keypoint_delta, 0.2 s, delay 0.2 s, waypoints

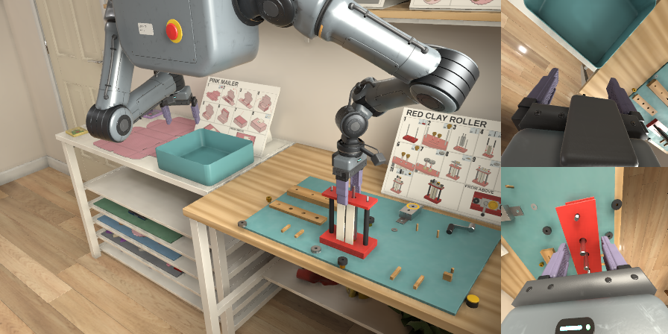R 223 613 1080, -1 100 0, -65 -1 -76, 61. L -273 517 1511, 6 97 25, 98 -1 -19, 94. Base. Camera 783, -3 43 90, 100 7 0

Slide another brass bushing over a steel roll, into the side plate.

R500456502503499504497500497 L500500500 B500500500
